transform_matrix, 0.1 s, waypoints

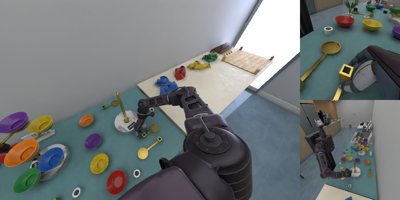R 335 -166 17, -53 -7 -85, -3 100 -6, 23, tips 12 15 104, 13 64 105, 5 36 62, -8 34 56, -18 33 50. Base. Head -37 49. Camera 113 -49 652, 52 -39 -76, -60 -80 0
matrix: -0.849 -0.026 -0.529 0.335 0.012 0.998 -0.068 -0.166 0.529 -0.064 -0.846 0.017; gripper: 0.023; thumb: 0.012 0.015 0.104; index: 0.013 0.064 0.105; middle: 0.005 0.036 0.062; ring: -0.008 0.034 0.056; little: -0.018 0.033 0.050
base: 0.000 0.000 0.000
head: -0.645 0.860

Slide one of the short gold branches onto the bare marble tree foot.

matrix: -0.849 -0.026 -0.528 0.335 0.012 0.998 -0.068 -0.166 0.529 -0.064 -0.846 0.017; gripper: 0.014; thumb: 0.013 0.021 0.104; index: 0.013 0.059 0.105; ring: -0.009 0.034 0.056
base: 0.000 -0.001 0.001
